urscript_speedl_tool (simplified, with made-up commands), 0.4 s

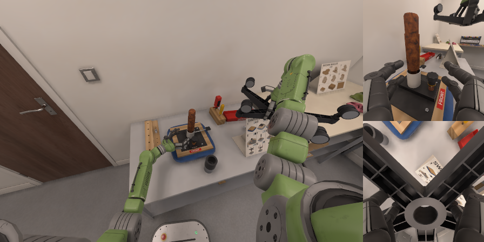R 490 454 517, 0 100 0, 43 0 90, 118, tips 17 -64 145, 18 70 144, -18 46 146, -18 -40 146. L 6 636 485, 77 3 63, 63 0 -77, 83, tips 18 50 147, 18 -49 147, -18 -49 147, -18 49 147. Base. Camera 1545, 0 71 70, 100 0 0

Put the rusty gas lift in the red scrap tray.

right: speedl(in_tool([0.000, 0.000, 0.000, 0.00, 0.00, 0.00]), a=5)
right: rq_move(46)
right: set_thumb([0.000, 0.000, 0.000])
right: set_index([0.000, 0.000, 0.000])
right: set_middle([0.000, 0.000, 0.000])
right: set_ring([0.000, 0.000, 0.000])
left: speedl(in_tool([0.040, -0.059, 0.042, 0.19, 0.06, 0.00]), a=5)
left: rq_move(87)
left: set_thumb([0.000, 0.000, 0.000])
left: set_index([0.000, 0.000, 0.000])
left: set_middle([0.000, 0.000, 0.000])
left: set_ring([0.000, 0.000, 0.000])
set_base([0.000, 0.000, 0.000])
